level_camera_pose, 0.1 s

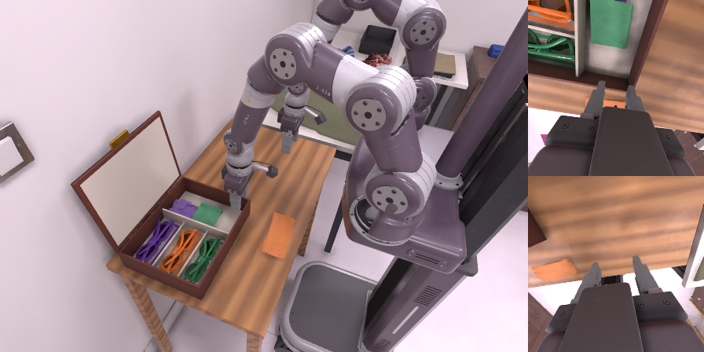R 118 659 823, -1 100 0, 37 0 93, 59. L -36 706 615, -1 100 1, 35 0 94, 39. Base. Camera 813, 4 70 71, 100 -5 0
R530665456499600500537500593059 L491677404499600501535500594039 B500500500

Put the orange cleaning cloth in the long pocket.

L499677401500600500534500594039
